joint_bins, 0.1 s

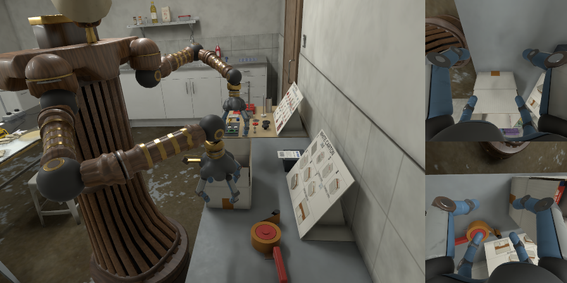R joints 40 80 -86 102 92 -86 -4, 654 -85 961, -9 24 -97, 42 89 18, 105, tips 0 -62 179, 62 0 179, 0 62 179, -62 0 179. L joints 95 97 -101 130 98 -64 -83, 467 428 956, 9 -24 -97, 42 89 -18, 155, tips 0 87 178, 87 0 179, 0 -87 179, -88 0 179. Torso joints 301. Base. Camera 1067 -782 1544, -47 77 -43, 87 49 -7

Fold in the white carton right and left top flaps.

124 126 127 129 125 129 133 137 128 128 128 128 128 128 128 128 128 128 128 128 123 126 126 131 123 129 137 203 128 128 128 128 128 128 128 128 128 128 128 128 128 128 128 128
